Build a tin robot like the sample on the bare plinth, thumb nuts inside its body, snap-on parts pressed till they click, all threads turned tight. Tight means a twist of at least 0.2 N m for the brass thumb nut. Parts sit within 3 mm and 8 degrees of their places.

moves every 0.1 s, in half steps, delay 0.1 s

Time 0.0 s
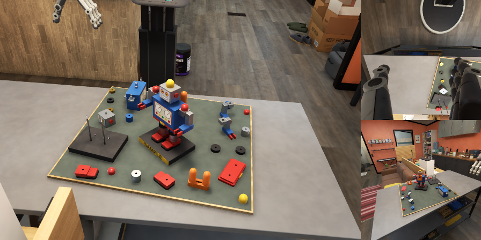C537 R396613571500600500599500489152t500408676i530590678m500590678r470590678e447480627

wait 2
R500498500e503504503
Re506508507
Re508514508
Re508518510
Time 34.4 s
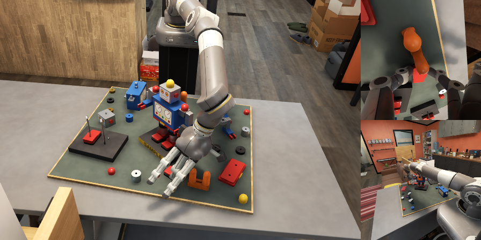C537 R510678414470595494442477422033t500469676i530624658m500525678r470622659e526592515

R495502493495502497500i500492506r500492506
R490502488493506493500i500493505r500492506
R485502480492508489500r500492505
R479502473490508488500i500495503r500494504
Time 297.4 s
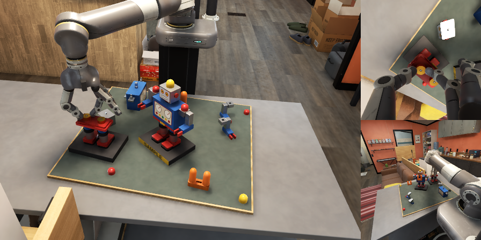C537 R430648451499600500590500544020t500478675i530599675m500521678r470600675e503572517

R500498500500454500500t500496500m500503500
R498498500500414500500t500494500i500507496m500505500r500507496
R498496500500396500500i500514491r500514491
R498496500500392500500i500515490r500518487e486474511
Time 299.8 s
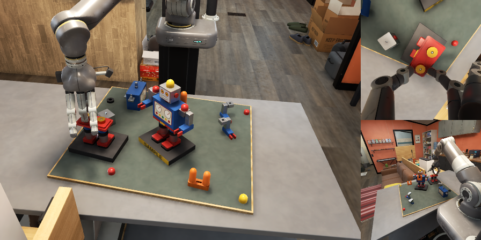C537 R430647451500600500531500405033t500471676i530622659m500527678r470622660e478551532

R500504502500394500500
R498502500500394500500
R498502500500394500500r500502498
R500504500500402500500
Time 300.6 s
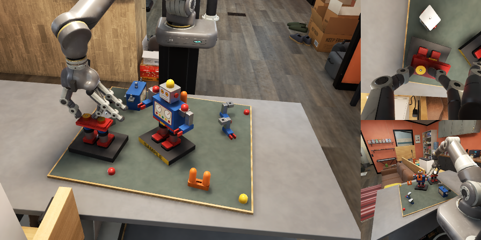C537 R430648451500600500600500495033t500471676i530622659m500527678r470623659e470550536

R500500500500500500500
hold
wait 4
R500500502t500506500i500503498m500494500r500502498
hold
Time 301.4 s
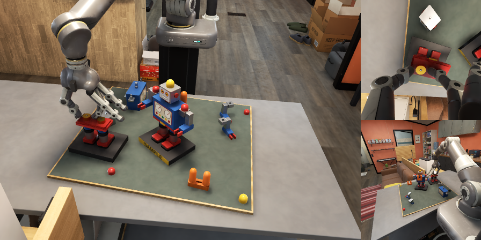C537 R430648451500600500600500495033t500471676i530622659m500527678r470622659e470550536

hold
Rm500494500r500503497
Rt500503499m500495498r500503497
Rt500507497i500495505m500490496r500500499
Rt500510496i500493506m500485494r500496503
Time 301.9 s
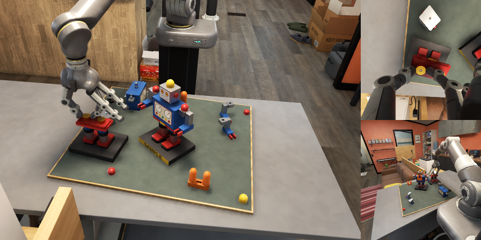C537 R430648451500600500600500495023t500475676i530624657m500522679r470621660e470550536

Rt500510496i500493506r500493505
R500500500500508500500t500510497i500490508m500485495r500494504
R500500500500544500500i500493505r500496502
R500498500500582500500
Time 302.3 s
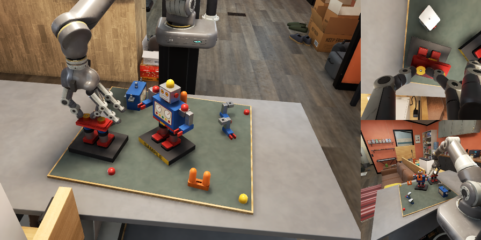C537 R430649451500600500600500492021t500477676i530614666m500521678r470609669e470550536

R500498500500600500500i500497502r500502499
R500500500500604500500
R500502500500604500500e526504486
R500502500500604500500
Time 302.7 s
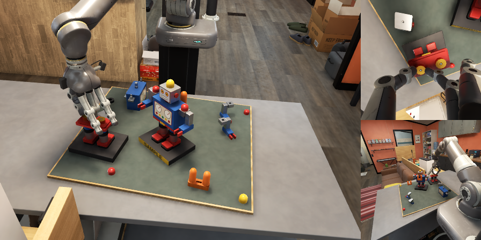C537 R430648451500600500571500429019t500478675i530606672m500520678r470606672e474550534

R500502500500602500500
R500502500500602500500
R500500498500604500500
R500500498500608500500
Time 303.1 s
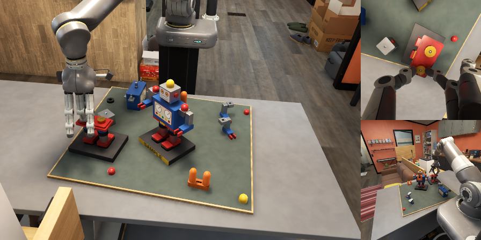C537 R430648451500600500499500400019t500478675i530606672m500520678r470608670e479551531

R500502500498608500500
R500502500498608500500
R500502498500608500500
R500502498500608500500
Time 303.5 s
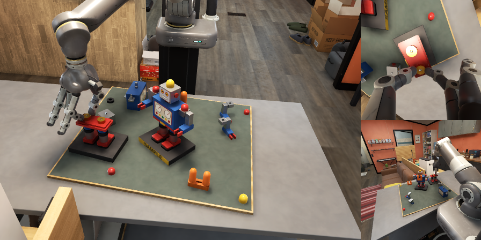C537 R430648451500600500425500434018t500478676i530606672m500519678r470608670e484552529

R500502500500608500500e530516485
R500502500500608500500
R500502498500580500500t500505499i500503498m500493498r500502499
R500502498500534500500t500504499i500506496m500494498r500504497
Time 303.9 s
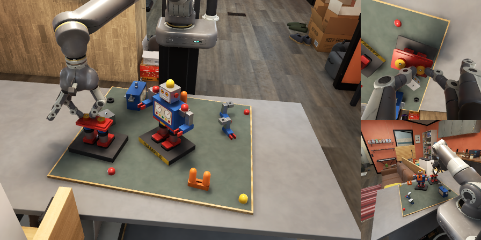C537 R430648451500600500401500511018t500478676i530606672m500519678r470608670e490556526

Ri500508494r500506496
hold
Ri500505496
R500502500500498502500t500502499i500503498m500497499r500499500
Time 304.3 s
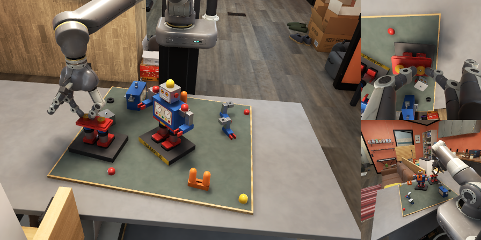C537 R430648451500600500404500527018t500478676i530610669m500520678r470613667e491557525

R500502502501498504500t500499500i500501500m500501500r500497502
Rt500498500m500502500
R500504500500500502500t500497500m500503500r500499501
Rt500496500m500504500
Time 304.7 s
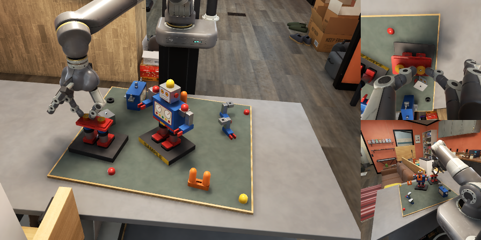C537 R430648451498600500403498526020t500477675i530610669m500521678r470611668e492556525

Rt500494500i500505497m500505500r500504497
Rt500494500i500510493r500509493
Rt500497500i500511491r500510492
Ri500508493r500509492
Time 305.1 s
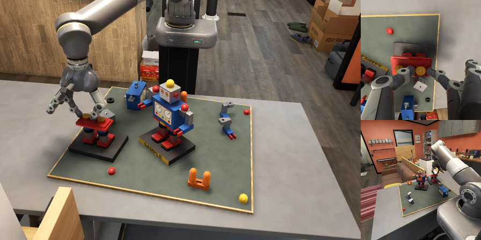C537 R430649451498600500404498526030t500472676i530614666m500526678r470614666e492556525

R500500500r500506495
Rr500504496
hold
hold
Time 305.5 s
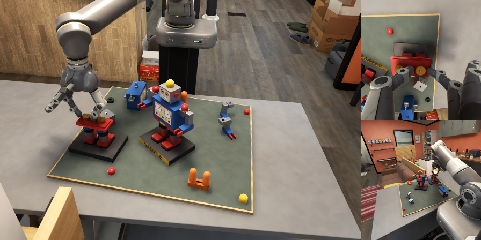C537 R430649451498600500404498526032t500471676i530617663m500527678r470625657e492556525

Rt500504500i500508493m500495500
R500502502502500500500
Rt500504500i500507494m500495500
Rt500504500m500495500
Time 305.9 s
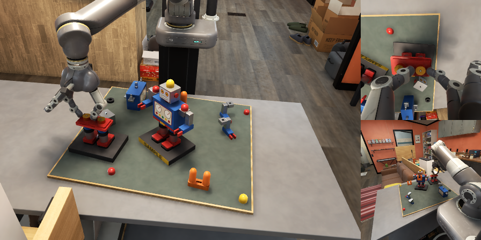C537 R430649451498600501404498526027t500473676i530621661m500523678r470619662e492556525

Rt500504500m500495500
Rt500504500m500499500
Rt500503499m500493498
Rt500512496i500496503m500480492r500502498
Rt500519492i500493506m500468485r500498501
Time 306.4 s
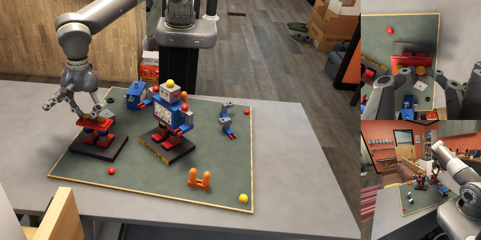C537 R430649451498600501404498526021t500476676i530625657m500520678r470619662e492557525

Rt500521491i500492507m500467483r500495504
R502502500500502500500t500522491i500492506m500466483r500495504
R502504500500518500500i500492506r500496503
R500504500500538500500i500492506
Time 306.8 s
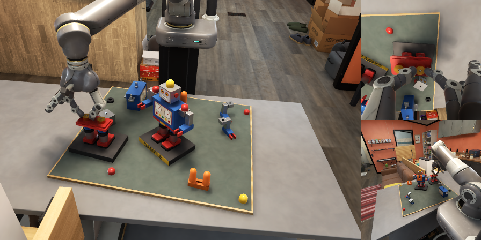C537 R430649451498600501404498528018t500477675i530615665m500518678r470611668e492557525

R500504500500546500500i500492505r500498502
R500504500500542500500
R502504500500526500500
Ri500495503r500497502
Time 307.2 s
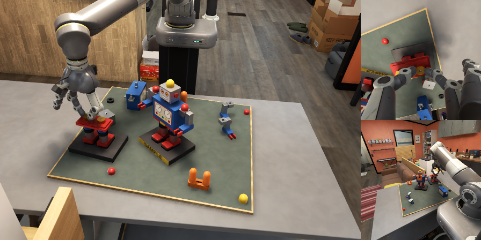C537 R430649451499600501417498556018t500477675i530606671m500518678r470608670e493558524

Ri500494503r500496503
hold
R500504500500504500500i500496502r500499500
R500504500500522500500i500496502r500502498
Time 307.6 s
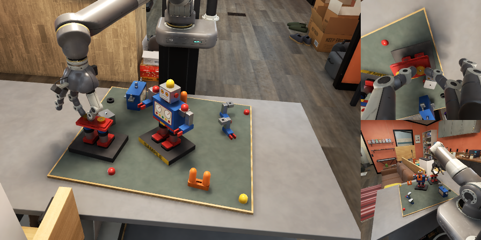C537 R430649451498600501418498557018t500477675i530600674m500518678r470605672e494558524

R500504500502538500500
R500504500502544500500i500497501r500497501
R500504500500544500500m500467484r500494503
R500504500500528500500i500498500r500493504
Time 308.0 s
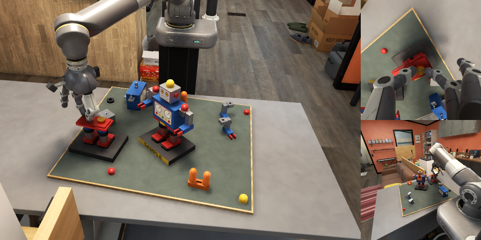C537 R430649451499600502436498577018t500477675i530596676m500518678r470604672e494560523

Rr500493503
hold
hold
R500504500500514500500r500498501
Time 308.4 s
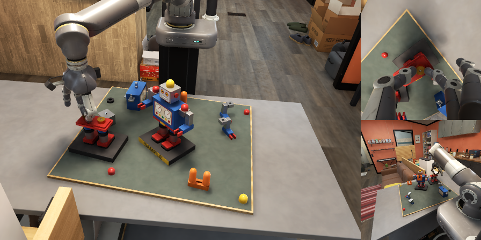C537 R430649451499600502442498582018t500477675i530594676m500518678r470596675e495561522

R500504500500526500500
R500504500500530500500
R500504500500530500500
hold
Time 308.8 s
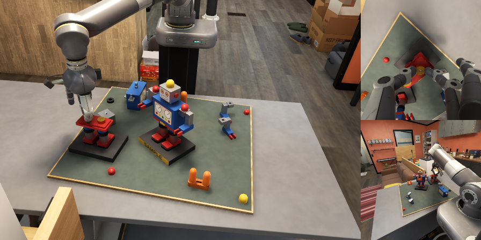C537 R430649451500600502458498591018t500477675i530594676m500518678r470595676e495562522

R500504500502506500500
hold
R500504500500502500500
hold
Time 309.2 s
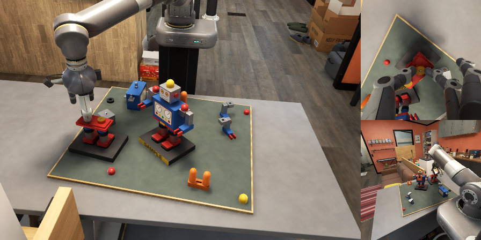C537 R430649451500600502462498593018t500477675i530594676m500518678r470595676e495562522

hold
R500504500500520500500
R500504500500540500500
R500504500500546500500
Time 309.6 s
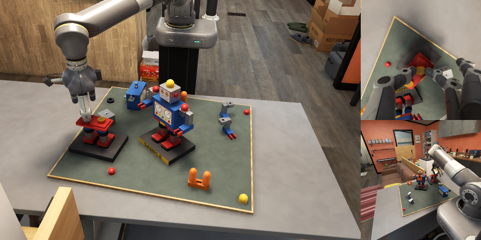C537 R430649451500600502472498596018t500477675i530594676m500519678r470595676e496562522

R500504500502544500500
R500504500502528500500
hold
hold
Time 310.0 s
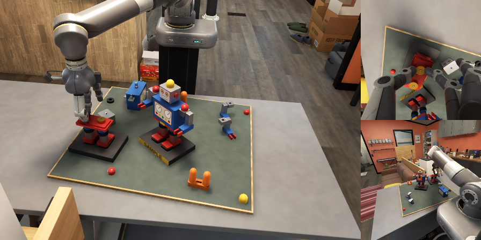C537 R430649451500600502496498600018t500477675i530594676m500519678r470595676e497564521

hold
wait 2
R500506500500518500500
R500506500500530500500
R500506500500524500500
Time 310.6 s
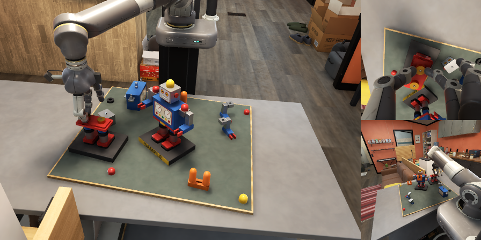C537 R430649451500600502503498600018t500477675i530594676m500519678r470595676e497565521

hold
hold
hold
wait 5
R500508500500518500500
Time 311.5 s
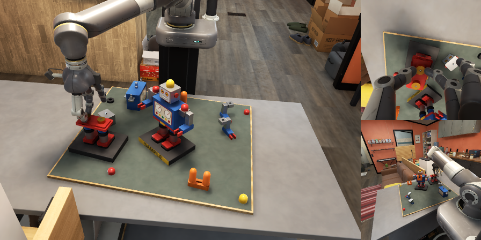C537 R430648451500600502510498600018t500478675i530594676m500518678r470595676e497565520

R500508500500530500500
R500508500502524500500
hold
R498508500
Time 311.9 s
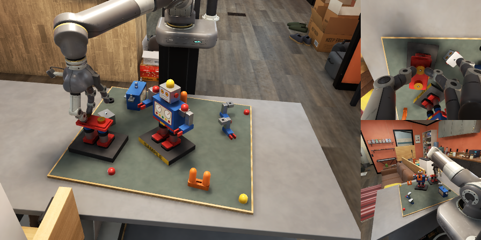C537 R430648451500600502523498597018t500478675i530594676m500518678r470595676e498566520

hold
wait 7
R498508500500518500500
R498508500500532500500
R500508500500524500500t500519492i500501500m500471486
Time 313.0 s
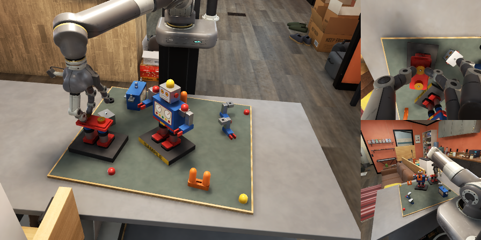C537 R430648451501600502528498596018t500478675i530594676m500518678r470595676e498566520

Rt500515494i500503499m500476490r500502499
Rt500512496i500506498m500481493r500505497
Rt500508498i500508496m500487496r500509496
Rt500504499i500510495m500493498r500511494
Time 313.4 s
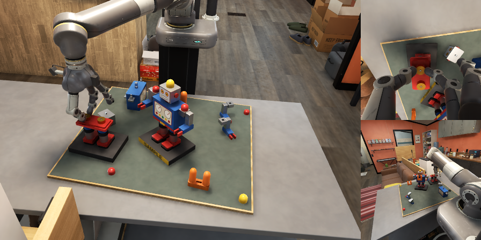C537 R430648451501600502536498593018t500478675i530597675m500519678r470596675e498567520

Ri500511494r500512493
Rt500504499i500510494r500510494
R500508500i500508495r500508495
Ri500505496r500505497
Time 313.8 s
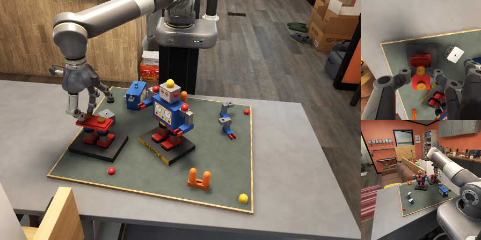C537 R430648451501600502537498593020t500477675i530610669m500520678r470610668e498567520

Ri500504497r500503498
hold
Rt500503499i500501499m500494498
R502504500t500501500i500499501m500498500
R502500500t500499500m500501500r500499500
Rt500498500m500502500
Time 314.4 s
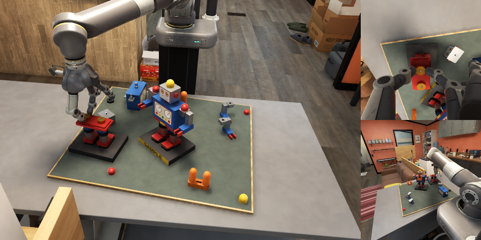C537 R430648451501600502537498593021t500476675i530615665m500520678r470615665e498567520

R500498500500494500500t500497500m500503500
R500494500500462500500t500495500m500504500e496494501
R500492500500426500500t500495500i500505496m500505500r500505496
R500492500500410500500t500498500i500507494r500507495
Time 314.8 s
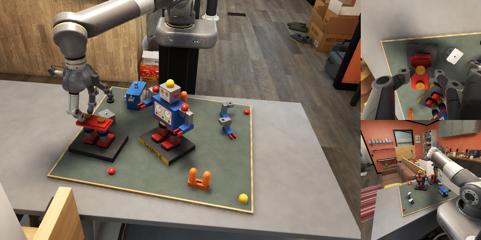C537 R430648451501600502525498597027t500473676i530614666m500523679r470614665e498566520

R500496500500408500500t500499500i500508493r500507495
R500500500500408500500i500506495r500506496
R500504500500408500500r500504497
R500506500500408500500i500502498
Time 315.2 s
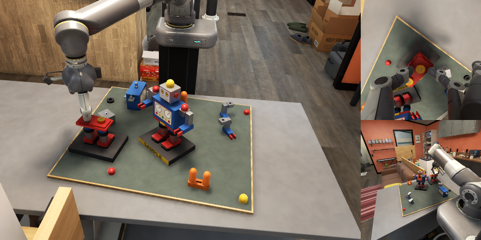C537 R430647451499600502457498590033t500471676i530622659m500527679r470622659e496561522

R500510500500414500500i500501499r500501499
R500506500500446500500
hold
hold
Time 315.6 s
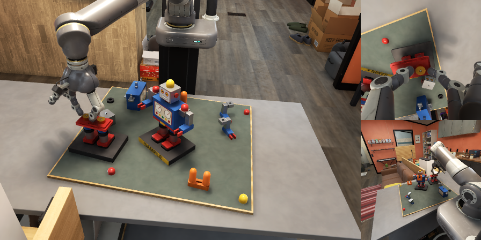C537 R430649451498600501414498550033t500471676i530624657m500527679r470624658e493558524

hold
hold
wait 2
R500502500t500504500m500494499
hold
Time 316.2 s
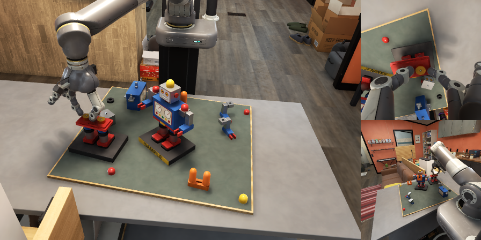C537 R430649451498600501414498550033t500471676i530625657m500527679r470625657e493558524

R500502500t500504500
Rt500504500m500495500
Rt500504500m500500501
Rt500499500m500499500
Rt500507497i500497503m500487495r500497503
Rt500515494i500493506m500474488r500493506
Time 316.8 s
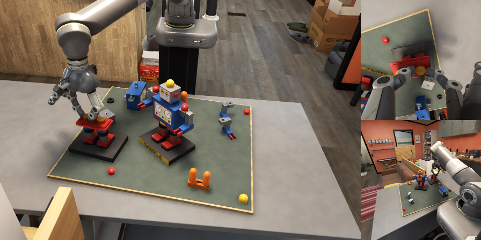C537 R430649451498600501414498550024t500475676i530625657m500523679r470625657e493558524

Rt500522491i500493506m500466483r500493506
Ri500492506m500468485r500492506
R500502500500502500500i500492506r500492506
R500504500500518500500i500492506r500492506
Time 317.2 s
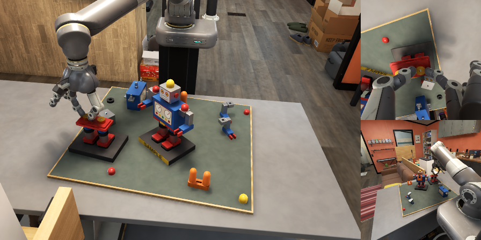C537 R430649451498600501414498550020t500477675i530618663m500519677r470617663e493558524

R500504500500536500500i500492505r500492505
R500504500500544500500i500492505r500492505
R500506500500542500500i500492505r500493504
R500508500502528500500i500492505m500471486r500492504
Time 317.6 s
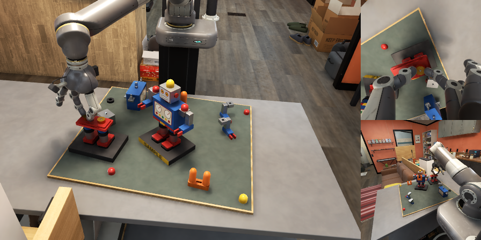C537 R430649451499600501427498568017t500478674i530608670m500518677r470607670e494559524

Rt500514495i500493504m500479491r500494503
Rt500507498i500497501
R504514497t500508497m500482491r500497501
Rr500498501
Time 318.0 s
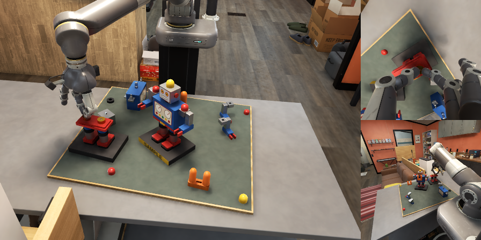C537 R429648451499600502436498577004t500485672i530599674m500512675r470599674e494560523

R504510497t500503499i500507496m500489495r500506497
R504506497t500493502i500516490m500503500r500518489
R504504497t500487504i500516490m500514503r500523484
R504502497500496500500t500485505i500516489m500516504r500517488
R502498498500474500500t500483505i500512491m500514503r500511491e504498501
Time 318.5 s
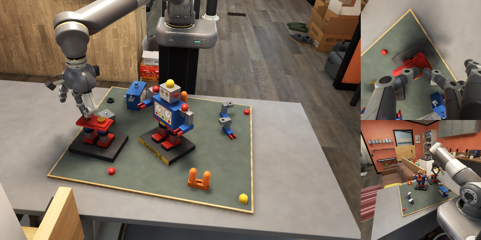C537 R430648451499600502436498577008t500484672i530612666m500515675r470613666e494560523

R500496498500452500500t500485503m500505501
R500500500500442500500t500496501
R498508502500446500500t500501500r500502499
R500508500500468500500
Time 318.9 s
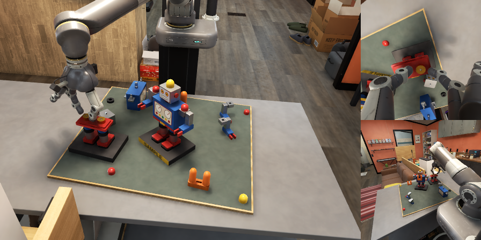C537 R430647451498600502415498553037t500467676i530624658m500528678r470624657e493558524

R502504500500488500500t500502499
Rt500502499
R500500500
hold
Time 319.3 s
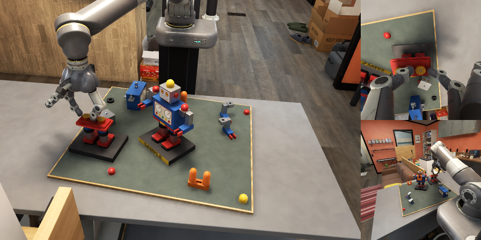C537 R430649451498600501408498540033t500471675i530624657m500527678r470625657e493557524

Rt500499500
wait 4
R500502500t500504500m500495500
R500504500
Rm500495500
Rt500504500m500495500
